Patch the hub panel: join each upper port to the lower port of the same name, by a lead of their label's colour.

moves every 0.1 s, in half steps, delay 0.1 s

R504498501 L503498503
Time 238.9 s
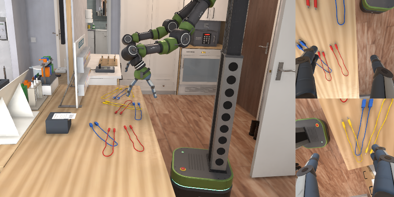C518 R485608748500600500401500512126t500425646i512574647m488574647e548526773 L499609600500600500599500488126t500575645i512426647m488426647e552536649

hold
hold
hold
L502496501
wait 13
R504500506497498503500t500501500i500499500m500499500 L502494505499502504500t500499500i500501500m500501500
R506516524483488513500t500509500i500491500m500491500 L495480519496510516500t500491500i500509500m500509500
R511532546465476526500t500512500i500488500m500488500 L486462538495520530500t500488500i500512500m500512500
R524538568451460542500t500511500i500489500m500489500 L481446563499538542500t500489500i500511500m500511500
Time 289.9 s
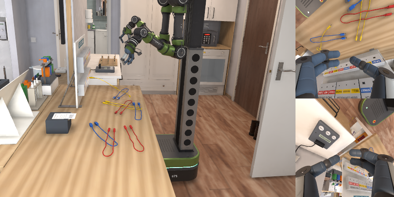C518 R453575881481594471584500445020t500481629i512518631m488519631e542570854 L468590702471595514458500409021t500519629i512481630m488481630e562570748

L473562518498428496500
L472560520498424496500
L471560522498420496500
L472562520499418497500
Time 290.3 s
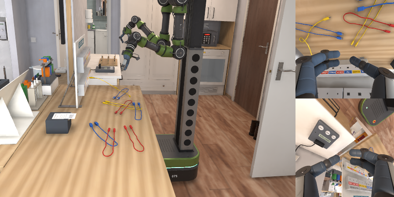C518 R453575880481594471584500445020t500481629i512518631m488519631e542570854 L463601705471596501496500400021t500519629i512481630m488481630e560570746

L472562520499416497500
L472564520501416496500
L471564519501416496500
L471566519501418498500
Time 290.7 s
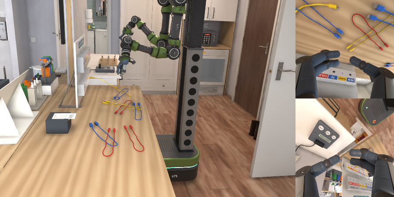C518 R453575880481594471584500445020t500481629i512518631m488519631e542570854 L459611708475596489540500408021t500519629i512481630m488481630e550570744

L471568519502422508500
L471574522505428518500
L471580522507428522500
L471586519510428521500
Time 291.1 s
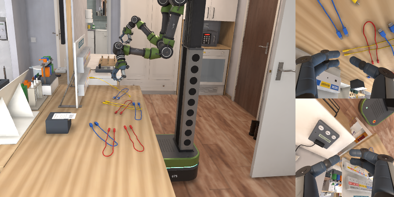C518 R452575880481594471584500445020t500481629i512518631m488519631e542570854 L454622711479596480575502434021t500519629i512481630m488481630e538569743

L472590517510432509500
L475590512511440495500
L484578509508456481500
L492560504505472475500
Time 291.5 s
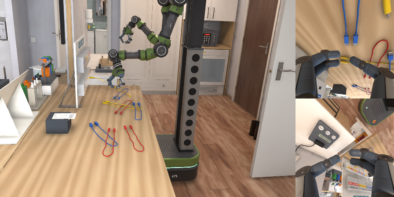C518 R453575880481594471584500445020t500481629i512518631m488519631e542570854 L449637714481595477593510466021t500519629i512481630m488481630e527566742

L501538503503486478500
L503520502503494485500
hold
hold
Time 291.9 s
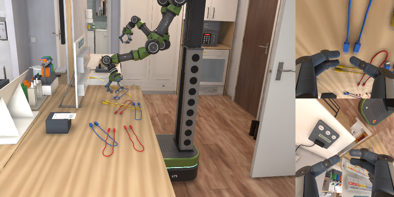C518 R452575880481594471584500445020t500481629i512518631m488519631e542570854 L448645714495597478597500478021t500519629i512481630m488481630e514561740

hold
hold
hold
hold
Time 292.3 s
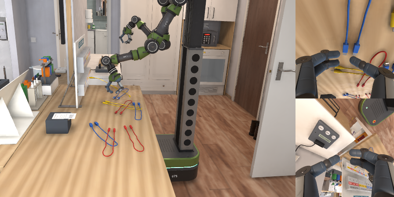C518 R453575880481594471584500445020t500481629i512518631m488519631e542570854 L448645714497598478598498478021t500519629i512481630m488481630e513560740

L504518505
L505538511t500496498i500502499m500502499
L507548512t500499500i500500501m500500501
L504546508t500496498i500503499m500503499
